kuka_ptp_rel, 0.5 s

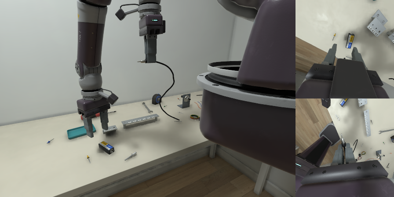R joints -31 17 13 102 0 49 151, 389 5 1144, -1 -1 -100, 87 -50 0, 11. L joints -3 53 23 77 0 27 8, 505 167 901, 0 0 -100, 8 -100 0, 50. Torso joints 829. Base. Camera 46 375 1180, 66 -68 -33, -72 -69 -2

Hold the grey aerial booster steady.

R: PTP_REL {A1 -0.29, A2 -0.08, A3 0.10, A4 0.08, A5 0.01, A6 -0.10, A7 3.20}
R: GRIP(0.1)
L: PTP_REL {A1 -0.33, A2 1.06, A3 -0.20, A4 -0.95, A5 0.01, A6 0.09, A7 0.32}
